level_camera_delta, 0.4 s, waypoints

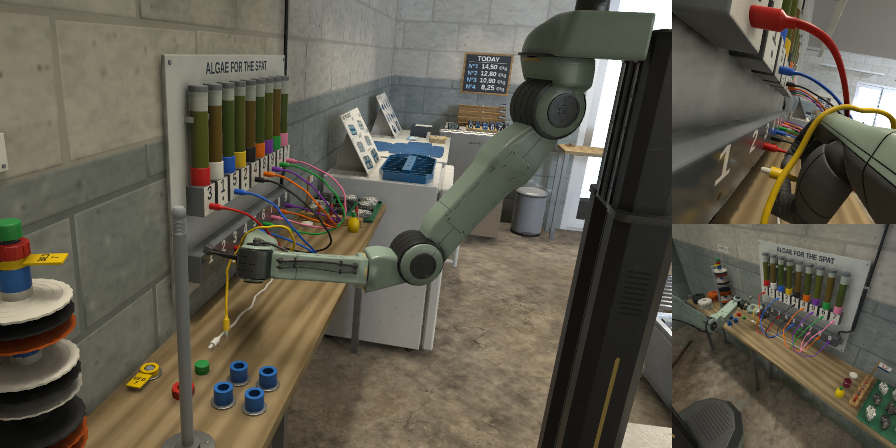R -203 526 1240, -34 75 57, 28 -50 82, 2, tips 22 39 129, 25 66 131, 8 54 76, -13 52 67. Camera 1400, 2 31 95, 100 -5 0

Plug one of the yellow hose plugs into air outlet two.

R500499500500500500498t501506497i501494496m500500500r500500500
